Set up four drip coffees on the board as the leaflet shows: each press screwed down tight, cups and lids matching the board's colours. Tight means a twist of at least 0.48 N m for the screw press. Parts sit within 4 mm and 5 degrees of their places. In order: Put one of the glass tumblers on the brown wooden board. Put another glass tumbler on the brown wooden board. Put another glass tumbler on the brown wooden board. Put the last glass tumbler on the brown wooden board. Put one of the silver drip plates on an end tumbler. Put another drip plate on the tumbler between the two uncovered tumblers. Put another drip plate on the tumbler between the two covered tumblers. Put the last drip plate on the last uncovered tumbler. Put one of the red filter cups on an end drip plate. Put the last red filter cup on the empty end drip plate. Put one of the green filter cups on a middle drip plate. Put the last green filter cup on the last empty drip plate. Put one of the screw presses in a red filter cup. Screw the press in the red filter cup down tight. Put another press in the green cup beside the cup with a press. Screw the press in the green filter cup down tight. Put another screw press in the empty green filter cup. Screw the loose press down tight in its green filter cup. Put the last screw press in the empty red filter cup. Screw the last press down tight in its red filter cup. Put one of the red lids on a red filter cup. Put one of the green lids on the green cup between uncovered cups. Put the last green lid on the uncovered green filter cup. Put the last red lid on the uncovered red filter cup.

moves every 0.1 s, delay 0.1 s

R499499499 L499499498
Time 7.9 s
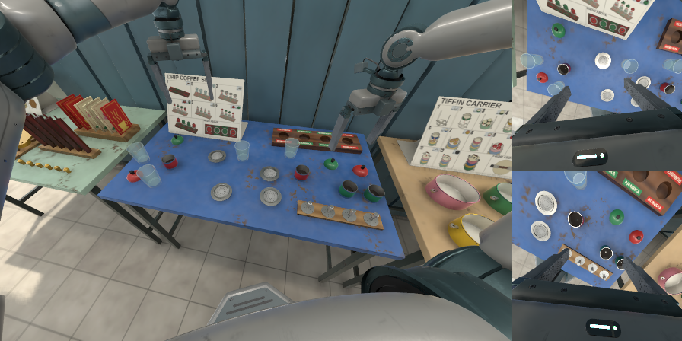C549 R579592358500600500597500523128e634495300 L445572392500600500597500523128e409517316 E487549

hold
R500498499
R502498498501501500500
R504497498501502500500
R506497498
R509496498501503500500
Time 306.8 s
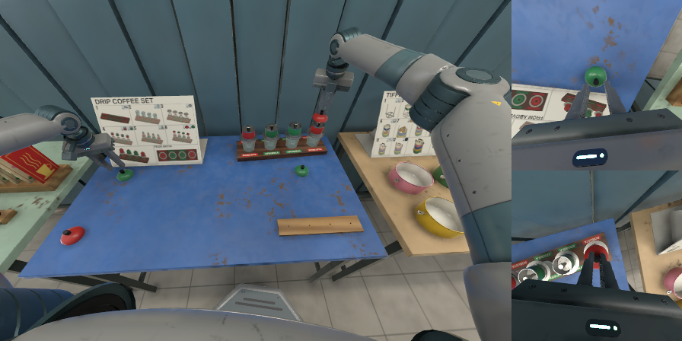C549 R574601423508597521594500466013e599539328 L354635370492598519406500465036e342552275 E507549

R499508490518500494500
R499508489517500494500
R499508491514500496500
R499507495
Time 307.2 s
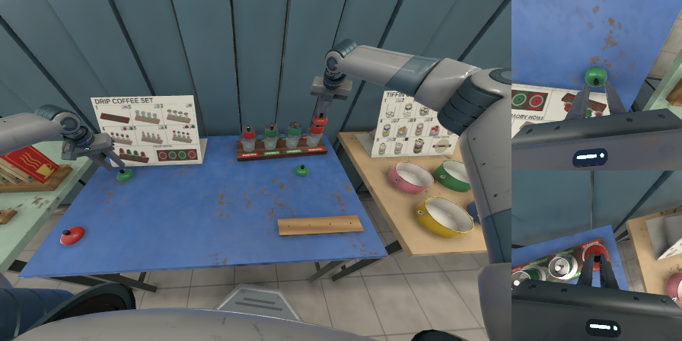C549 R573604421515591539594499466013e611539322 L354635371492598519406500465036e342552275 E507549

R500507498
R501505502
R503504504498500501500
R504504505493500503500
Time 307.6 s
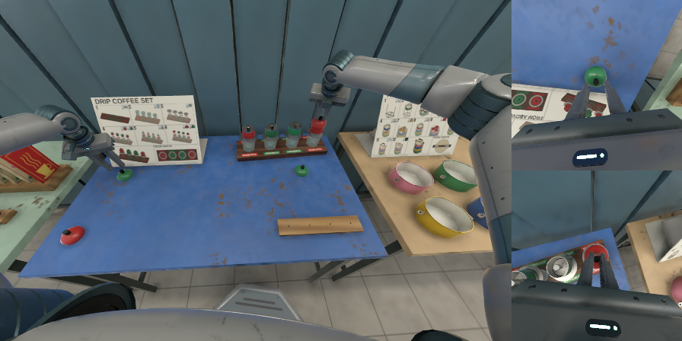C549 R573606421516589543594500466013e612540322 L354635371492598519406500465036e342552275 E507549

R503505505487500505500
R502505504485500506500
R501505503485500505500
R501504501488500504500
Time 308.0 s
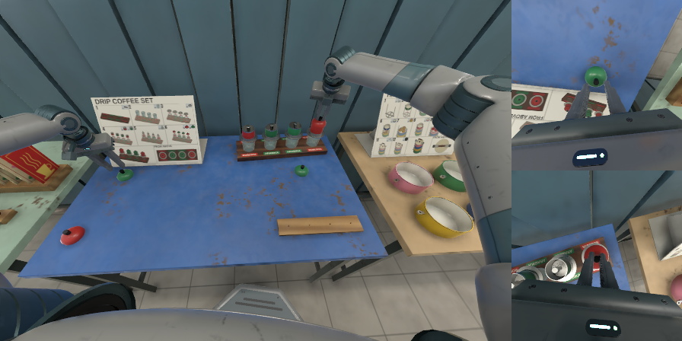C549 R574608423511595530594500466013e604542326 L354635371492598519406500465036e342552275 E507549

R501503500491500503500
hold
hold
hold
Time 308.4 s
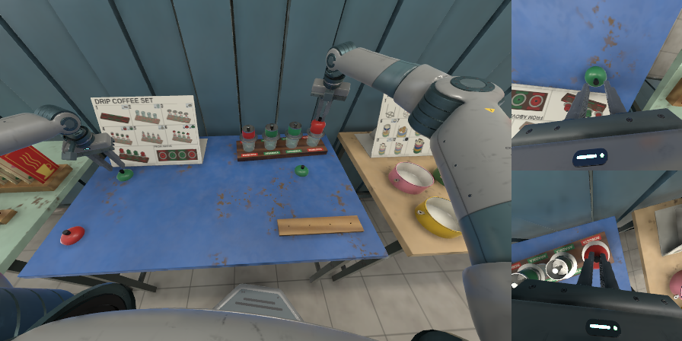C549 R574609423508598520594500466013e598544329 L354635370492598519406500465036e342552275 E507549

hold
R501499498500500501517
hold
hold
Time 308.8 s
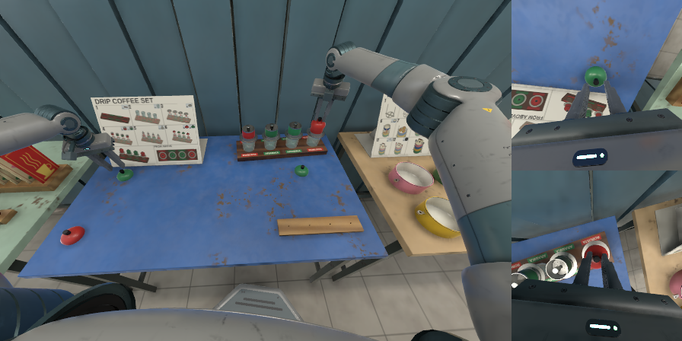C549 R574609423507598520594500466031e598544329 L354635371492598519406500465036e342552275 E507549

hold
hold
R500495498 L500503500
R500490498 L500508502
R498480493 L500514503
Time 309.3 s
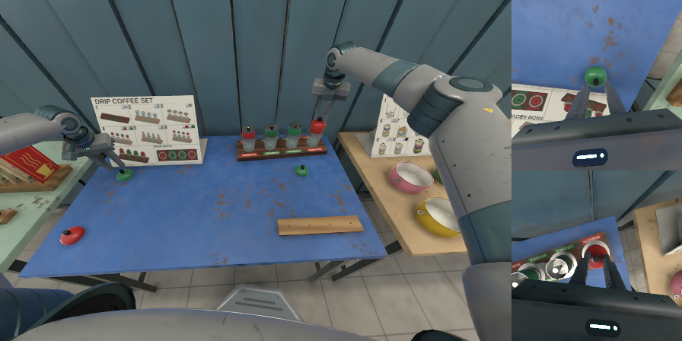C549 R574609423507598520594500466030e598544329 L354636371492598519406500465036e342552275 E507549

R495473486e506484497 L501518503
R488480471e521483489 L501517501
R481495456500500500505 L501514499
R475517442
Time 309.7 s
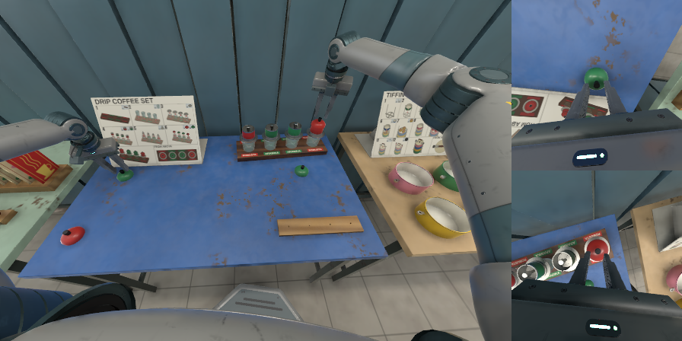C549 R571602416507598521594500466032e605538325 L354642372492598519406500465036e343553278 E507549

R471534435 L501503499500500500464
R470548433
R471556435e522523490 L501498500
R474559441 L501493499
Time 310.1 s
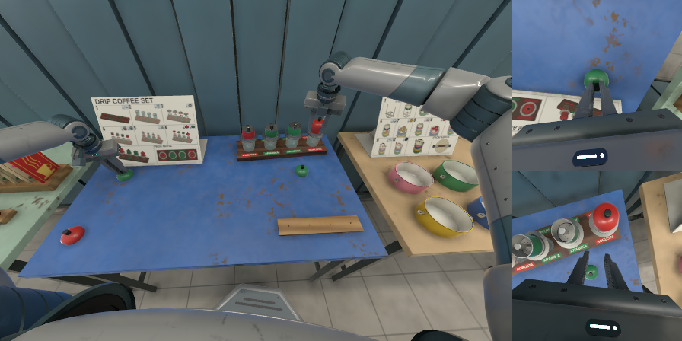C549 R562613398508597521594500466035e614541321 L354643372493598519406500465014e343553278 E507549

R477558448 L502486499
R483549462 L508470501
R489537475 L517456503
R496521488e498513502 L534446508e505486512
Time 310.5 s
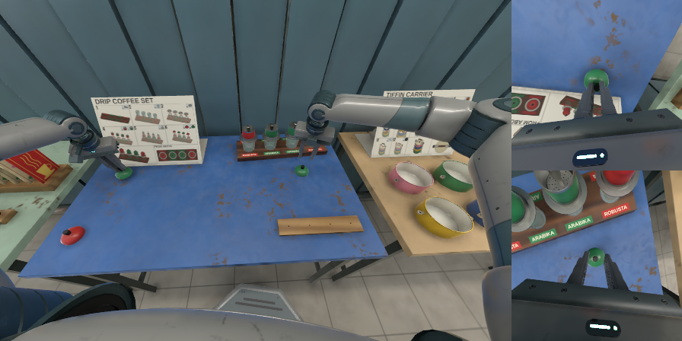C549 R555631382508598521594500466035e619549319 L355638372493598519406500465014e343553278 E507549

Re497505502 L551445512e510483523
L565450516
L573456518
L577462519
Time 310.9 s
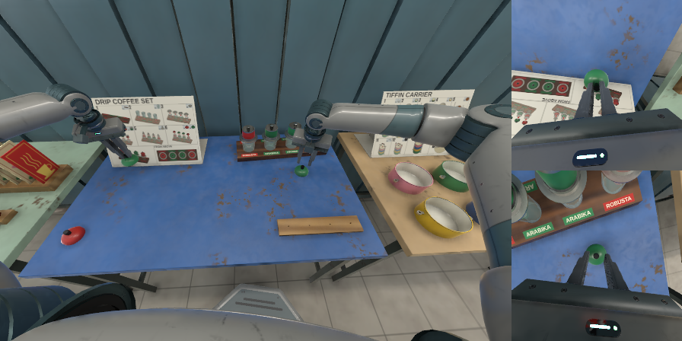C549 R554636380507598520594500466035e618552319 L374619378492598519406500465014e346547286 E507549

L580467519e528482548
L581472519e534481552
L582475519e539482554
L583478520e543482553
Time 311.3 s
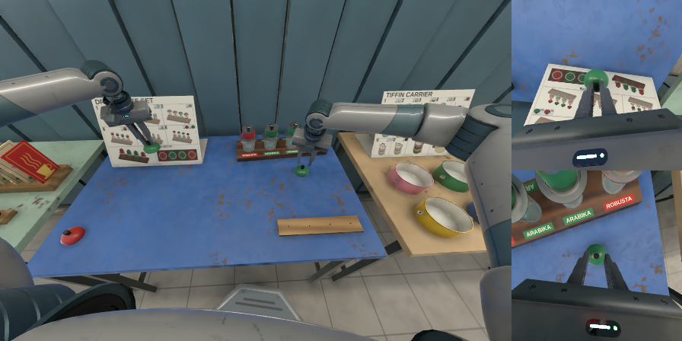C549 R554635380507598520594500466035e618552319 L400610385492598519406499465014e356541302 E507549

L584479520
L584481520
L584482520
L585485520e561487548
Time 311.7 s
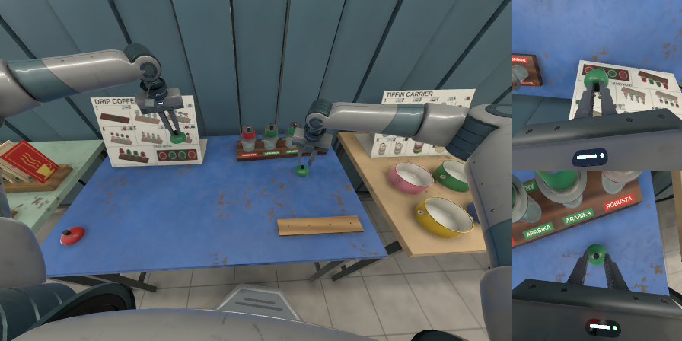C549 R554635380507598520594500466035e618552319 L428603392492598519406499465014e372536319 E507549

L585486520e565487545
R500499499 L585487520e569489542
L585488520e572492538
L585490520e576496535
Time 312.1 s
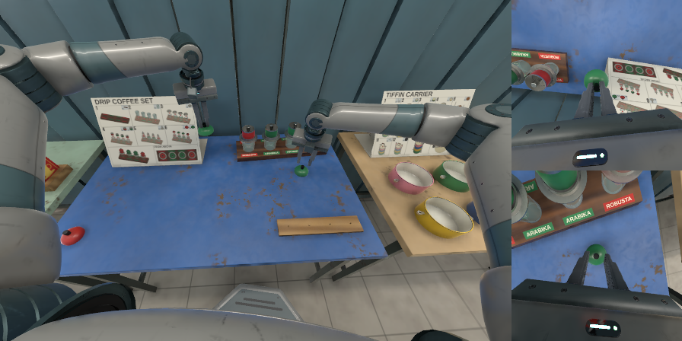C549 R554635380507598520594500466035e618552319 L452600398492598518406499465014e388532331 E507549

L585491521e579497530
L585493520e583499526
L585495520e586501521
L584497520e589505516
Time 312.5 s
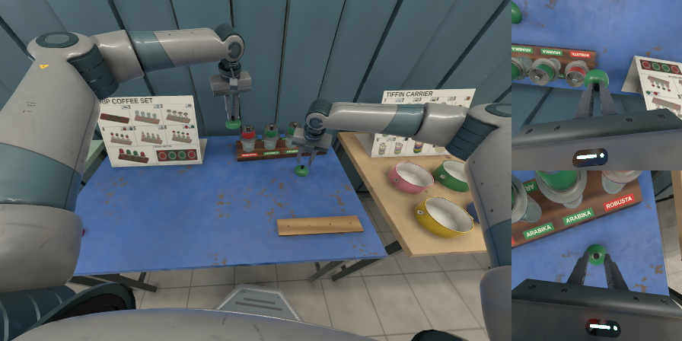C549 R554635380507598520594500466035e618552319 L481597406492598518406499465014e414530341 E507549

L583499520e592508510
L575503518e589511505
L565505516
L547506512
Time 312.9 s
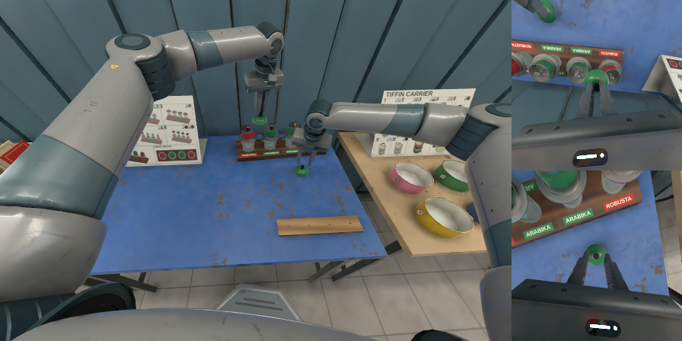C549 R554635380507598520594500466035e618552319 L507598412492598518406499465014e443531346 E507549

L531507508
L516507504
L507506502
hold
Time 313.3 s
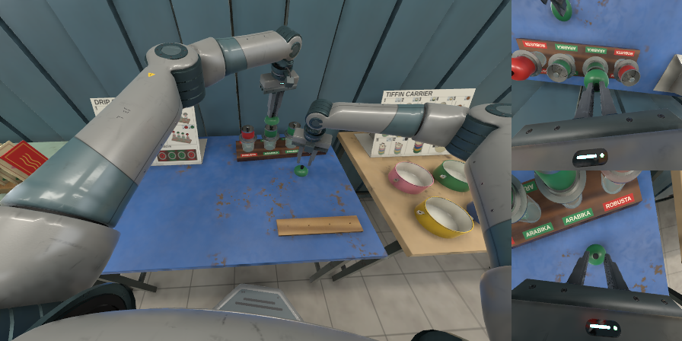C549 R554635380507598520594500466035e617552319 L518600416492598519406499465014e460535345 E507549

hold
L499500499
hold
hold
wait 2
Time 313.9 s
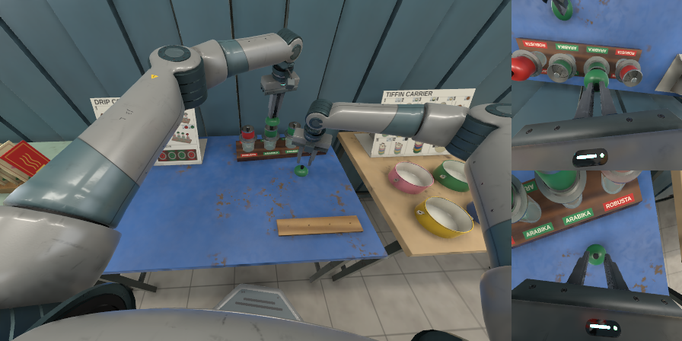C549 R554635380507598520594500466035e618552319 L519601416492598519406500465014e461536345 E507549

hold
R498499500 L497498498
hold
hold
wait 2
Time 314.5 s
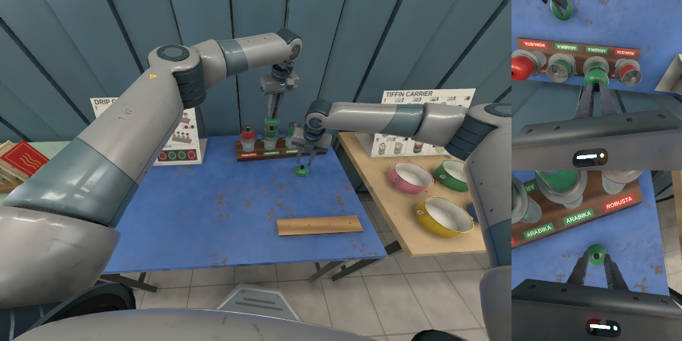C549 R553635380507598520594500466035e617552319 L519601416492598519406500465014e460536345 E507549

L499502497503500501500
L499505496507500502500
L500507493513500505500
L501508492518500506500
L502508491517501506500e493494500
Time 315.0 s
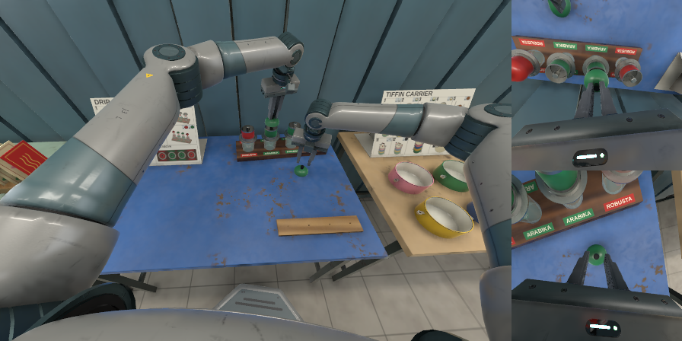C549 R553635380507598520594500466035e617552319 L519603415490596525406500465014e457535345 E507549

R499498499 L501507493513500505500e497496499
L500506496507500503500e502499499
L499506499
L498505502500500500500
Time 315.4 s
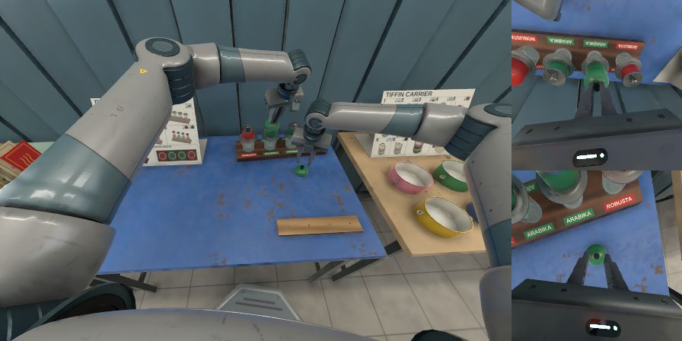C549 R553635380507598520594500466035e617552319 L519605413484590541406500465014e455533345 E507549

L497504504498500499500
L496503505493500497500
L496504505487500495500
L497504504484500494500
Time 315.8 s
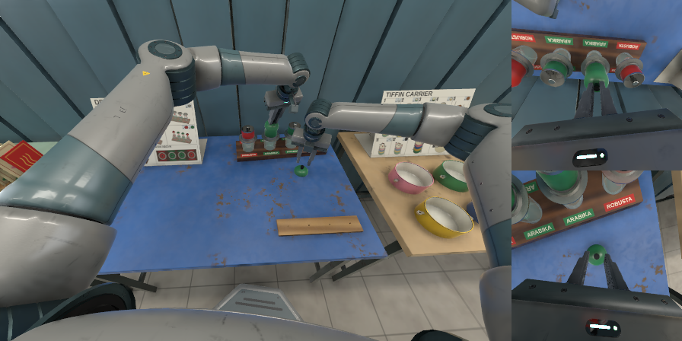C549 R553635380507598520594500466035e617552319 L519607414485591539406499465014e456534346 E507549

L498505503485500494500
L498505501489500495500
L499502500493500496500
L499501499
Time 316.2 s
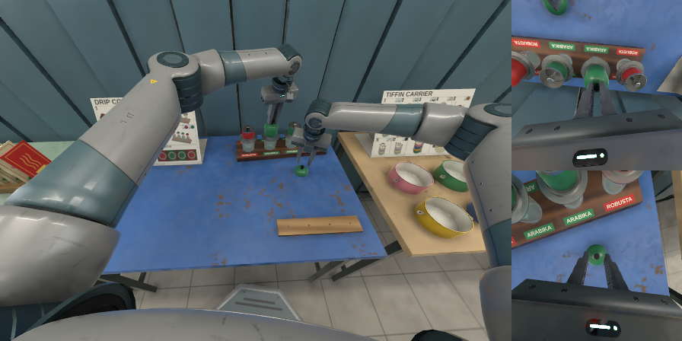C549 R553635380507598520594500466035e617552319 L518609416491597523406499465014e458539346 E507549

hold
hold
L499500498500500500500
hold
hold
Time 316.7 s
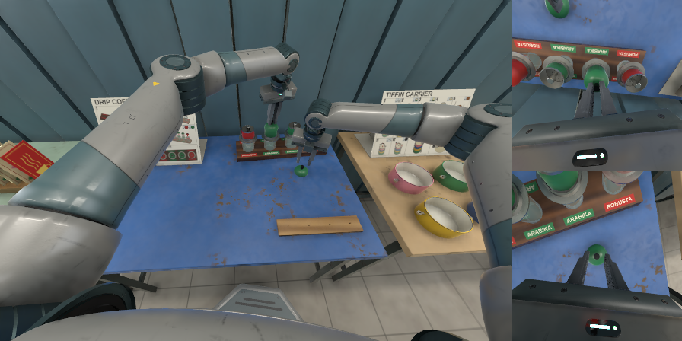C549 R553635380507598520594500466035e617552319 L518609416492598520406500465014e459540346 E507549

L499500499499500500517
hold
hold
hold
R499502499 L498493498
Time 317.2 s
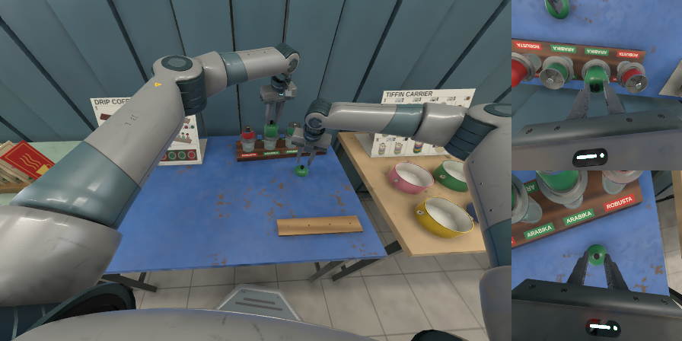C549 R553635380507598520594500466035e617552319 L518610416492598519406499465031e460540346 E507549

R499506498 L498483499
R499513498 L494472496
R500517498 L486465491
R500518499 L471466481499499500500e462477500
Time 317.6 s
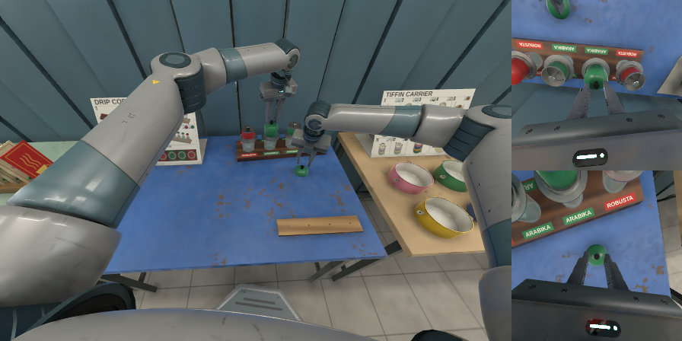C549 R553637380507598520594500466035e617553319 L518606416492598519406500465031e459538345 E507549

R499515499 L454471471499499499500e439476501
R498510499 L439480462498498499505e422480498
L430488456497498499500e415487494
R499502499500500500464 L428495454496498499500e415494489
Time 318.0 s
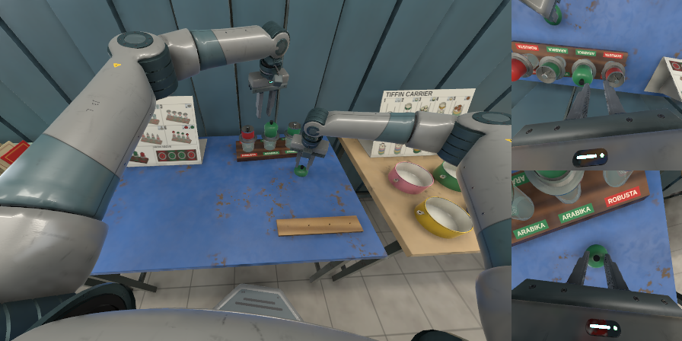C549 R553643380507598520594500466035e616556319 L506596408493598519407500464036e441530345 E507549

L428501453496498499500e418500485
R500496499 L428504453496498499500e421503481
R500491499 L428507453497498499500e423505476
R500476500 L428509454496498499500e426507472
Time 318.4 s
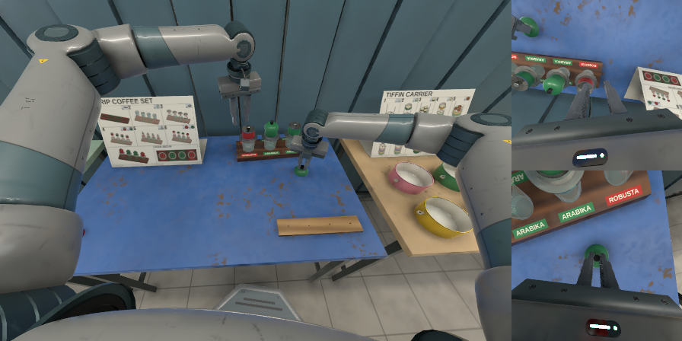C549 R553643380507598520594500466014e617556319 L480596392494599516408501462036e406528338 E507549

R500458501 L428510454496498500500
R499439505 L428511454496497500500
R497426511e493461503 L428512453
R496421521e485457506 L429513454497498499500
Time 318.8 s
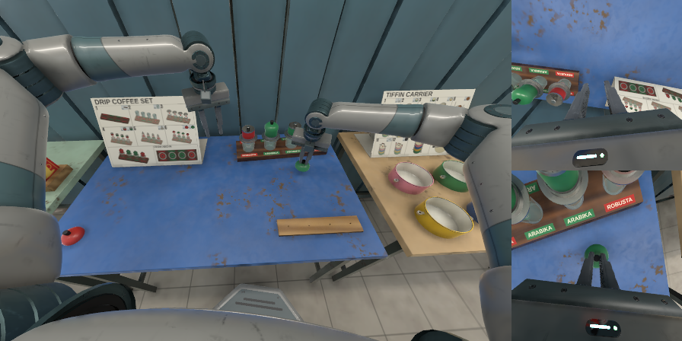C549 R553632381507598520594501466014e618551319 L459598379495599513408500460036e388530330 E507549

R493422534 L429514454497498499500
R491432548 L429515455496498499500
R488447562 L430516454496498500500e445518443
R488465568 L430517455497498500500e448519438
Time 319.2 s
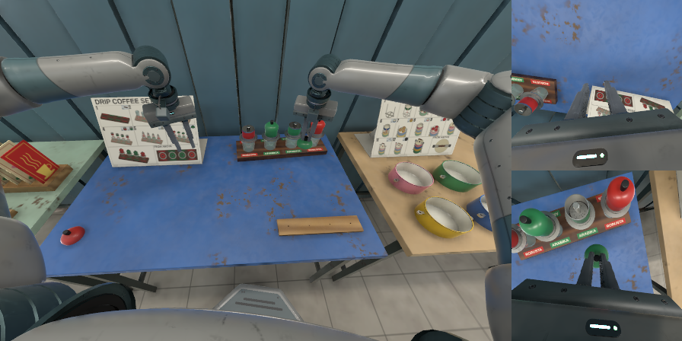C549 R551605393507598519594500466014e607536324 L433603362496599510410501457036e361537308 E507549

R488483566 L431517455497498500500e452519434
R491496554 L431517455497498499500e456523430
R494503539 L432517454497498499500e463523429
R497505525 L432517454497497499500
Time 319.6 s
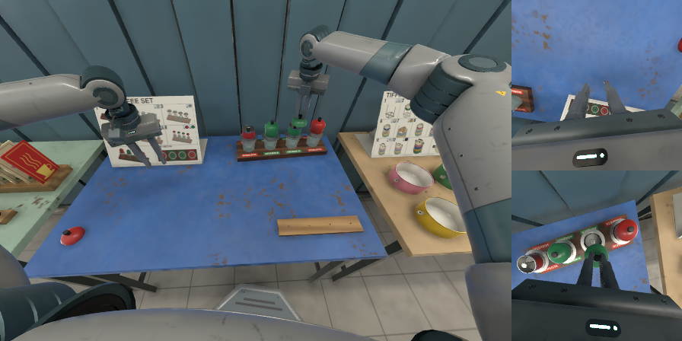C549 R547599412506598518594500466014e592535329 L413609349497600508410500456036e349542290 E507549

R500506514 L433519454
R501505507 L432519455498498500500
L432520456498498500500
L432520456497498500500e491523428
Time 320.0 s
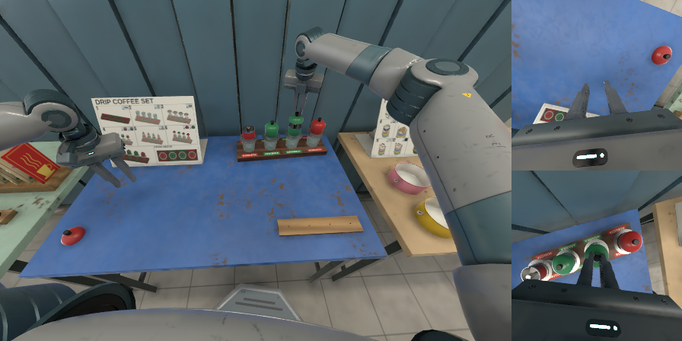C549 R546601420507598520594500466014e584538332 L387617333498600505412501453036e337552257 E507549

L433522456497498500500e495522432
R501499499 L433523457498498499500e499519434
L434524456498498499500e503514440
R501499499 L436525458498498500500e505512446
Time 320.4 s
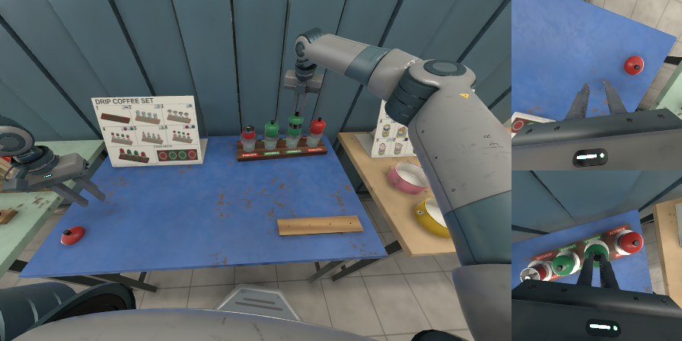C549 R546601420507598520594500466014e584538332 L367623320499600502412500452036e336558239 E507549

L441525461498498500500
L453524469
L467520478
L481514487
